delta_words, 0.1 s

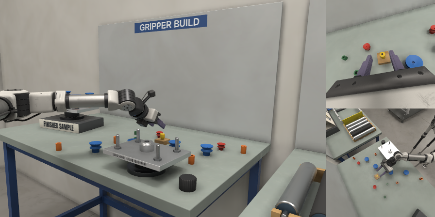R -21 242 1076, 49 55 67, 80 1 -59, 49. Base. Camera 335, 0 16 99, 100 -2 0

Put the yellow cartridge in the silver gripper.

R right 2 down 2 away 4 tipaway 0
